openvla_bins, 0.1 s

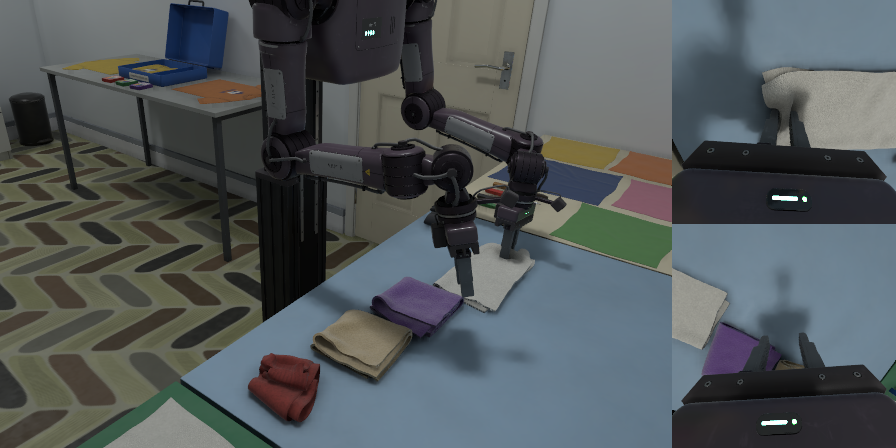R 225 103 955, 18 94 30, -7 31 -95, 42. L 405 67 1297, -10 93 36, -64 21 -74, 15. Base. Camera 1425, 2 -90 -45

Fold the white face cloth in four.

128 128 128 128 128 128 97 127 128 127 127 128 128 18 128 128 128
